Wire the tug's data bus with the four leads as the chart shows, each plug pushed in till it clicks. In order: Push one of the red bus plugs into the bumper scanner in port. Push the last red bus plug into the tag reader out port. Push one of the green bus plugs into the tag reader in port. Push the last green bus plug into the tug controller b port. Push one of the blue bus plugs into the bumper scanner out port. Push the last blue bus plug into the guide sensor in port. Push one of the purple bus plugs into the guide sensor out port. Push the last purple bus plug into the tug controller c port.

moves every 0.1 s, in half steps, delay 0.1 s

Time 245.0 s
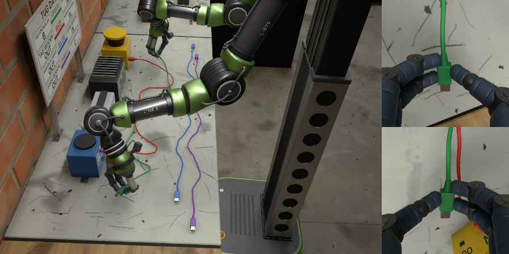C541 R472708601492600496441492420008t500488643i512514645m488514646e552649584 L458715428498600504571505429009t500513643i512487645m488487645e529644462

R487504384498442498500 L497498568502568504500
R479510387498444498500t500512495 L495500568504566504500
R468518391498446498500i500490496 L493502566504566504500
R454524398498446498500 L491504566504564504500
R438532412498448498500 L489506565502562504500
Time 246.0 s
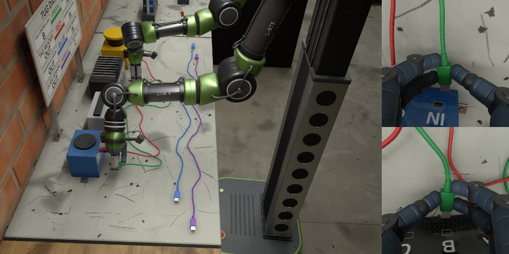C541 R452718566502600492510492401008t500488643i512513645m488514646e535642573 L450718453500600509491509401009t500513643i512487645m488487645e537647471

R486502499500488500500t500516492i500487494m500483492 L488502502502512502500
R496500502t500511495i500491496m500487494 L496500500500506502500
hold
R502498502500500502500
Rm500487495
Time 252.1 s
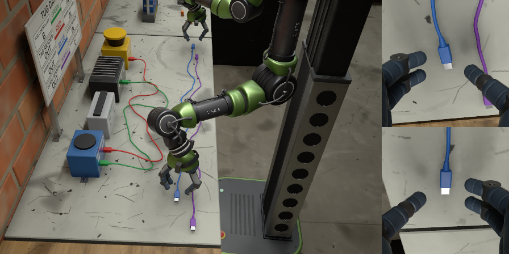C541 R513717659495600503400495493043t500469645i512530647m488530646e560649597 L499717429490599498592509462043t500531645i512470647m488470647e566652473

hold
hold
L500500498
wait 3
R500514494500502498500t500504500i500496500m500496500 L498514504500496496500
R498530490498506494500i500495500 L494528508502492492500t500494499i500505499m500505499
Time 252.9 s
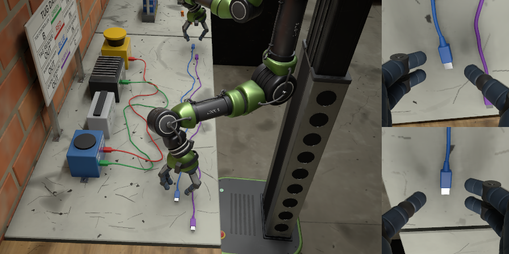C541 R513717659495600503400495493043t500470645i512530647m488529646e560649597 L499718429491600498592508463043t500531645i512470647m488470647e565652472

R494540488496508492500t500504500i500495500m500496500 L492540510504490490500t500498500i500502500m500502500
R494542488496508494500t500504500i500495500m500496500 L492540510504492488500t500492499i500506499m500506499
R494534490496506496500t500504500i500495500m500496500 L492534508502492490500t500498500i500502500m500502500
R500526492498504496500t500504500m500496500 L496524506502494490500t500493498i500506499m500506499
R500512498m500498500 L500514502t500501501i500500501m500501501
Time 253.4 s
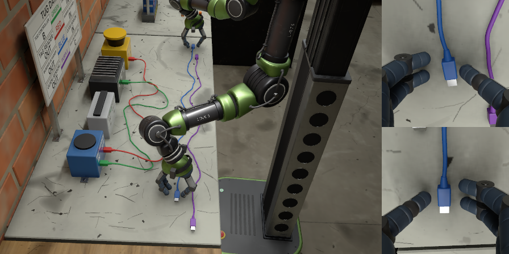C541 R511726657500600500400500498029t500476645i512522647m488523646e556648600 L497726431499600500595501469032t500524645i512475646m488475646e559651470

Rt500510497i500492498m500492498 Lt500493499i500505499m500505499
Rt500503500i500497500m500498500 Lt500503501i500498501m500498501
Rt500511496i500491497m500491497 Lt500498501i500503501m500503501
Rt500517493i500485495m500486496 Lt500498501i500503501m500503501
R502500498t500521490i500482493m500483494 Lm500504501
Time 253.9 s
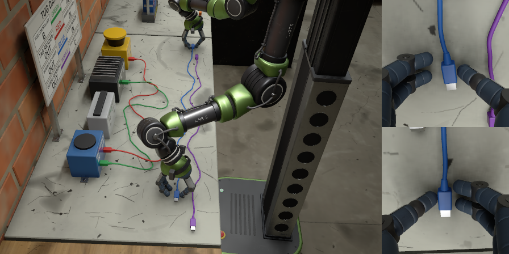C541 R511726657500600500400500499014t500485643i512516645m488517645e555648600 L497726431500600500595500469027t500522645i512478646m488478646e558651469

Rt500517492m500486495 Lt500496500i500505500m500505500
R502498498t500511496i500488496m500490497 Lt500495500i500505500m500505500
Rt500509497i500490497m500492498 Lt500495500i500505500m500506500
Lt500495500i500505500m500505500
Rt500511496m500491497 Lt500495500i500505500m500505500
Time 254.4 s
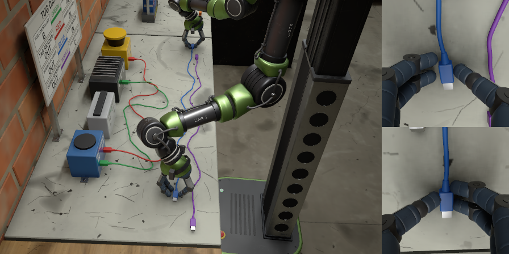C541 R511726657500600500400500499010t500487642i512514645m488514645e555648600 L497726431500600500595500469016t500517645i512484647m488484647e558651469

Lt500495500i500505500m500505500
Lt500497500i500502500m500505500
Ri500489496m500490497 Lt500499499m500501499
Lt500490496i500508497m500507497
Lt500480491i500515494m500514494
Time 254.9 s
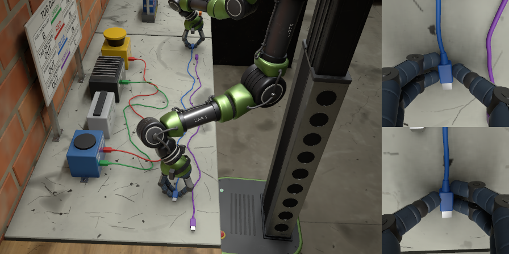C541 R511726657500600500400500499010t500487643i512514645m488514645e555648600 L497726431500600500595500469011t500515645i512486647m488487647e557651469

Lt500475487i500520491m500519491
hold
Lm500519491
hold
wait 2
R502488498500494500500 L504492500500504504500
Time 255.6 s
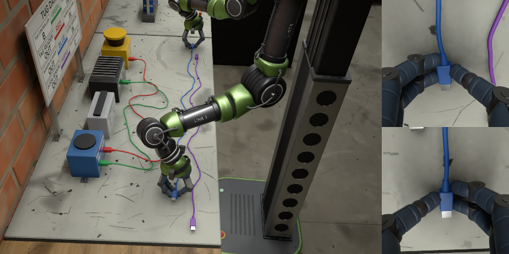C541 R511726657500600500400500499010t500487643i512514645m488514645e555648600 L497726431500600500595500469008t500512644i512487646m488487646e558651469

R500474498500488500500 L504478500498510508500
R492454494498478502500 L500454504498520512500
R482442489498470502500 L496434512499530514500
R461448476498460502500 L487416531499542514500
R441462464498452502500 L478410551499550514500
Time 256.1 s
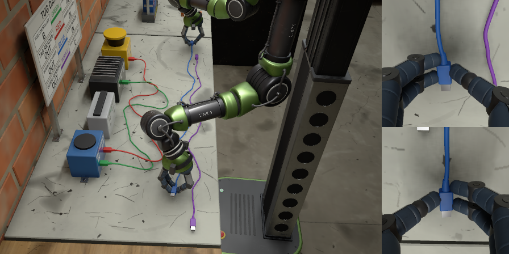C541 R509719655499600500401499485010t500487643i512514645m488514645e557649597 L496718432493600500590506457008t500512644i512487646m488487646e565652472

R426478457498446502500 L463418582499558514500
R418486453498442504500 L450432610501560514500
R418494451498438504500 L443454630500562510500
R418496451498436504500 L440470641500560506500
R420498453498436502500i500488496m500489496 L438486645500560500500
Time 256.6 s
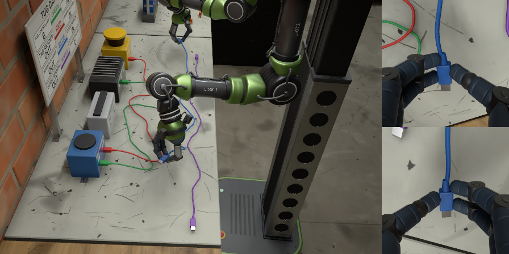C541 R492715646498600498416497445010t500487643i512514645m488514645e553648595 L486703453485599504563513423008t500512644i512487646m488487646e569652473

R420498453496436504500 L436494645500558498500
R418500453496436504500 L432504643500556496500
R418500451496436504500t500513495i500487495m500489495 L425512639500554494500
R418502453498436504500t500512496i500488496m500490496 L417524631500552494500
R420504453498438504500t500514495i500487495m500488495 L411536618500550494500
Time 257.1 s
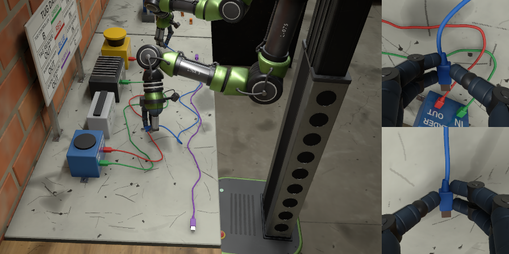C541 R474715636498600495452495413010t500486643i512513646m488513645e546647593 L471703484490599508526510404008t500512644i512487646m488487646e554651476

R420508455498440504500t500513495i500488495m500489496 L411552588500548494500
R420508457498446504500t500512495m500490496 L418560557498544494500
R425512467498452504500 L431558529498540496500
R435512477498460504500t500514494i500487494m500488495 L444550512500534496500
R453510488498468502500t500517492i500485493m500486494 L460534502500526498500
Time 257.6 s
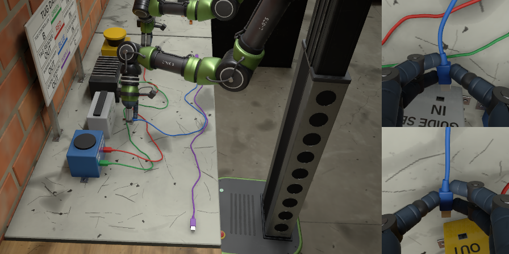C541 R456717627499600493492493401009t500487643i512513646m488513645e537643592 L453714500498600508492508401008t500512644i512487646m488487646e536646484

R472506493498478502500t500519491i500483492m500484493 L474520499500520498500
R486500499500488502500t500513494i500487494m500488495 L488510498
Rt500511496i500490496m500490496 L496502498
L502500498500502502500
R502498498
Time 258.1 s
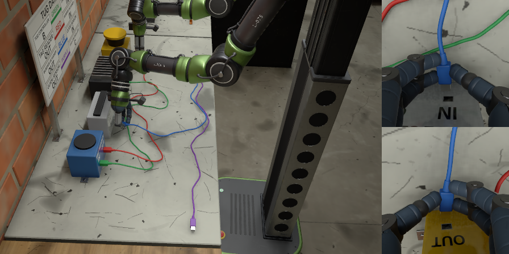C541 R451718626499600492505492400008t500487643i512512645m488513645e534642593 L449718501500600508481508402008t500512644i512487646m488487646e532645484

hold
Rt500513495i500489496m500488496
hold
R500498500498496500500 L500498498
R496496500498492498500 L496498496502498498500
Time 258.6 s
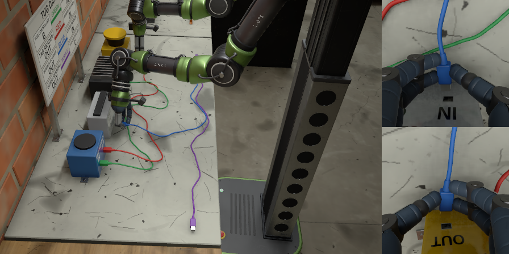C541 R451719626499600492505492400008t500487644i512512646m488514646e534642592 L449718501500600508480508402008t500512644i512487646m488487646e533645484

R492496502496488498500 L492496496
R490494500496488496500 L488496496504498496500
R490496500496490496500 L488498498
R488496500498494498500 L486498499
R488498500 L488498500
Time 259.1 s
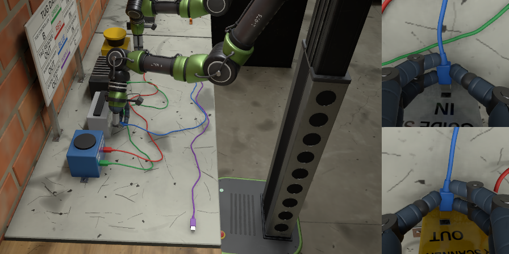C541 R449718626502599489512489401008t500487644i512512646m488513646e531640594 L446718500502600510481510402008t500512644i512487646m488487646e529643485

R488498498 L488498498
R490498498 L490498498
R490496498 L490496498
R488496498500500502500 L488496500500498502500t500480490i500517492m500518492
R484496499500500504500t500514494i500486494m500486494 L484496499i500518492m500519492
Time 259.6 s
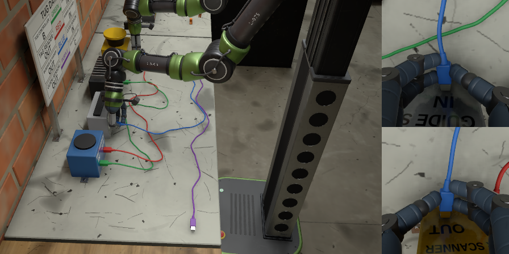C541 R446718626502599489513489401008t500487644i512513646m488514646e528639594 L444718500502599510481510402008t500512644i512487646m488487646e526642485

R480496499500500506500t500516492i500484493m500484492 L480496499500498504500t500478488i500519491m500520491
R480496499500500506500t500519490i500482492m500482491 L476494499500498506500
R476494499500500506500t500519491 L474494499500498506500t500478489
R472492499500500506500 L470494499
R468492499 L466492499
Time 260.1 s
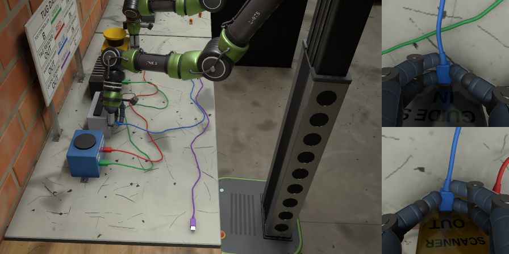C541 R444718626500599489513489402008t500488643i512512645m488513646e526637595 L443718500501600510482510402008t500512644i512486646m488486647e524641486

R468492499 L460492500
R466492499t500520490m500483493 L460492500
R466492499 L464492499
hold
hold
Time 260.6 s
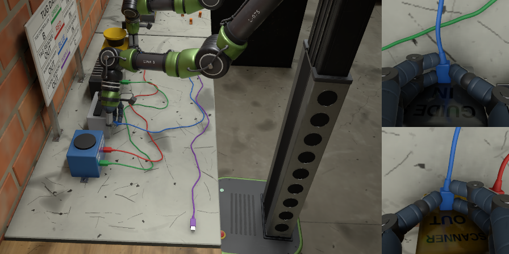C541 R444718627501599489514489402008t500488643i512513646m488514646e525636595 L441718500501600510482510402008t500511644i512486646m488486647e522640487

R482496499500500502500 L482496501500498502500
R494500498500500498500t500515493i500486495m500487495 L494500500500498500500t500484492i500515494m500516493
R498502498t500505498i500495499m500495499 L498502500t500494497i500505498m500505498
R500502498500502498500t500499500i500501500m500501500 L500502500t500501500i500499500m500499500
R500500496t500498500i500502500m500502500 L500498498t500502500i500498500m500498500
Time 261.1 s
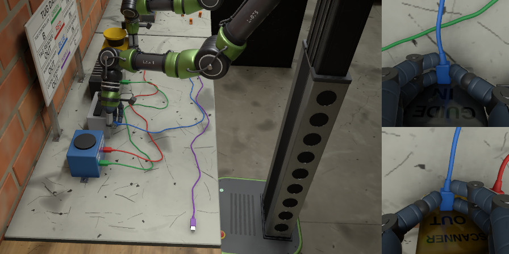C541 R444718627503599489514488402009t500487643i512513646m488515646e525637595 L441718500502600509483510402010t500512644i512485647m488485647e523640486

R500496496t500497500i500503500m500503500 L500494498t500503500i500497500m500497500
R504486496t500496500i500505500m500504500 L504484500500500500500t500504500i500496500m500496500
R510472498t500491501i500509500m500507500 L512472500500498500500t500510501i500492500m500492500
R530458499502508500500t500491501i500509500 L530460497500490500500i500492499m500494499
R548450498502518500500t500493501i500506500 L550452488500480500500t500506501i500496500m500497499
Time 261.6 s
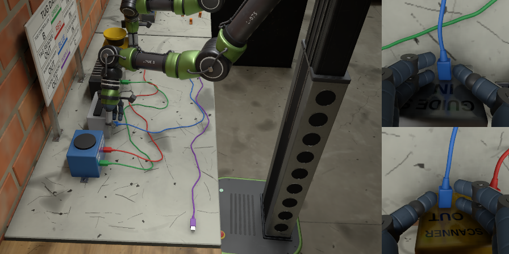C541 R445714626502599489512489401025t500479644i512521646m488521646e529639594 L443714500502600509484510402026t500521645i512478647m488478647e526642485

R568458499502528500500t500491501i500509501m500509500 L569458465500472500500t500510501i500492500m500492500
R578472501502534500500 L582472439498464500500
R582488505502538500500t500494501 L588490406498458498500i500495500
R582498507502542500500 L587500382498452498500m500497500
R582504509502546500500 L587506368498448498500
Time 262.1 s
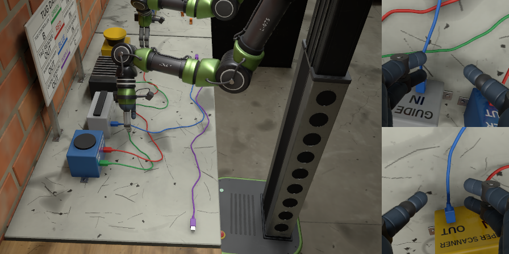C541 R461709627499600490487490401043t500470646i512530647m488530646e543646592 L459709486499600509511509401043t500530646i512470647m488471647e542649478

R582506509502548500500 L587508364498446498500
R584506511502550500500 L589508366496446498500
R584506511502550500500 L589506366496446498500
R584508511502550500500 L589506366496444498500
R584508511504550500500 L589506364496444498500
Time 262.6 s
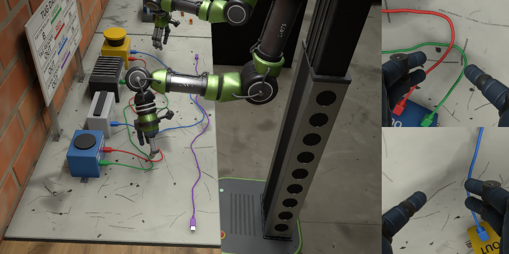C541 R479710630495600493452491413043t500469646i512530647m488530646e555649589 L478710457497600507550507414043t500531646i512470647m488470647e557651472

R584506511504550500500 L587508364496444498500
R582506509502550500500 L587508364496444496500
R582506509502548500500 L587508364496444496500
R582508509502548500500 L587508366494444496500
R584508511502548500500 L581508375494446498500
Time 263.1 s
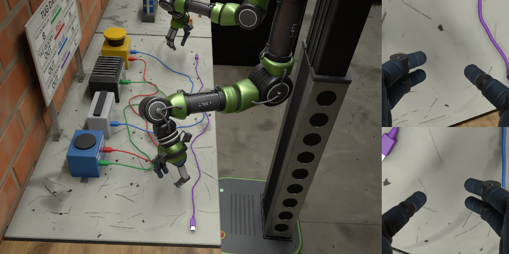C541 R497712632493600497423493436043t500469646i512530647m488530646e566651586 L497712427496600503581505442043t500531646i512470647m488470647e563652471

R584508511502546500500 L575508385494448498500
R582508511502542500500 L562508401496452498500
R578512509502538500500 L553512418496458498500
R560518508502534500500 L536516443496464498500
R540522504502528498500 L523518463498470498500
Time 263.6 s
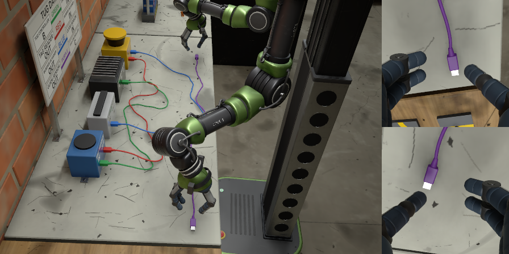C541 R514714634492600501407493463043t500469646i512530647m488530646e575652582 L510715407496600500596503474043t500531646i512470647m488470647e560651468

R522518503502518498500 L511514482498480498500
hold
hold
hold
hold
R498514496498504496500t500503499i500498500m500498500 L500514504500496500500t500499500i500501500m500501500
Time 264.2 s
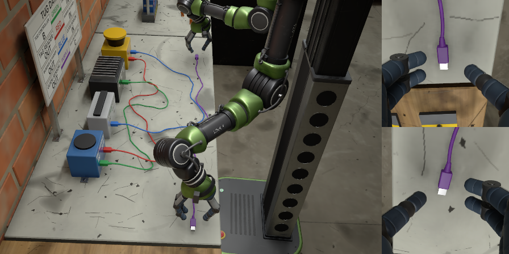C541 R516717634493600503405494471043t500469646i512530647m488530646e576652582 L511717404497600498598502482043t500531646i512470647m488470647e559651466

R494528492498508492500t500511497i500492498m500492498 L496530506502492498500t500493498i500505499m500505499
R492540488496510490500t500504499i500497499m500497500 L494544508502490496500t500496500i500503500m500504500
R492542488496508492500t500511497i500491498m500492498 L492546508502490496500t500495500i500505500m500505500
R494536492498506494500t500499501i500500501m500501501 L496538506502492498500t500497501i500504501m500504501
R498526494498506496500t500507498i500494499m500494499 L498526504502494498500t500496500i500504500m500505500
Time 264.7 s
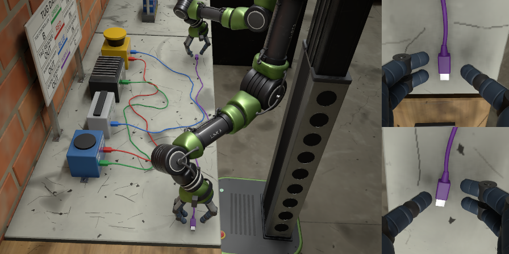C541 R515724633498600501403498476028t500478643i512523645m488524645e571652585 L510724406500600499599500488034t500526645i512474646m488474647e556651464

R502514498t500495502i500502501m500502501 L502514502502496500500i500502500m500502500
Rm500501501 Lt500490497i500507498m500508498
R502500500500500500500 Lt500483494i500513496m500514496
Rt500502501i500498501m500498501 Lt500477490i500518494m500519493
Rm500496501 Lt500481491i500516494m500517494
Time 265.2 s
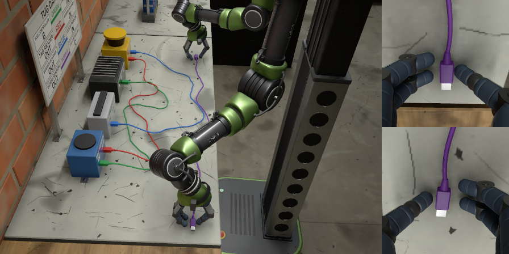C541 R514726632500600500402500478030t500476645i512524646m488524646e570651585 L510726406500600500600500490012t500513642i512484644m488484645e555651463

Ri500496500 Lt500484493i500515495m500515495
Rt500504500i500495500m500495500 Lt500488495i500513496m500513496
Rt500504500i500495500m500494500 Lt500486494i500514495m500515495
Rt500504500 Lt500485493
Rt500504500i500495500m500495500 Lt500484493i500515494m500516494
